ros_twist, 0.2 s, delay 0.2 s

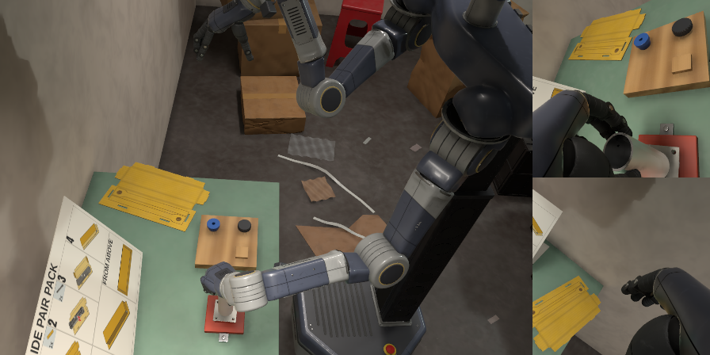R 542 -116 519, 0 0 -100, 100 0 0, 96, tips 15 -12 123, 21 106 124, 4 106 125, -13 107 122, -28 104 102. L 538 288 121, 1 1 -100, -47 88 1, 30, tips 15 -24 124, 24 -70 125, 5 -69 124, -10 -43 56, -22 -42 51. Base. Camera 546 842 1173, -9 -66 -75, -100 6 7

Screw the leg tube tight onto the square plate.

right_twist: {linear: {x: 0.000, y: 0.000, z: 0.000}, angular: {x: 0.00, y: 0.00, z: 0.00}}
right_gripper: {position: 0.096}
right_thumb: {thumb_x: 0.000, thumb_y: 0.000, thumb_z: 0.000}
right_index: {index_x: 0.000, index_y: 0.000, index_z: 0.000}
right_middle: {middle_x: 0.000, middle_y: 0.000, middle_z: 0.000}
right_ring: {ring_x: 0.000, ring_y: 0.000, ring_z: 0.000}
right_little: {little_x: 0.000, little_y: 0.000, little_z: 0.000}
left_twist: {linear: {x: -0.002, y: 0.001, z: 0.000}, angular: {x: -0.02, y: 0.00, z: -0.60}}
left_gripper: {position: 0.015}
left_thumb: {thumb_x: 0.000, thumb_y: 0.013, thumb_z: 0.002}
left_index: {index_x: 0.000, index_y: 0.000, index_z: 0.000}
left_middle: {middle_x: 0.000, middle_y: 0.000, middle_z: 0.000}
left_ring: {ring_x: 0.000, ring_y: 0.000, ring_z: 0.000}
left_little: {little_x: 0.000, little_y: 0.000, little_z: 0.000}
cmd_vel: {linear: {x: 0.000, y: 0.000}, angular: {z: 0.00}}
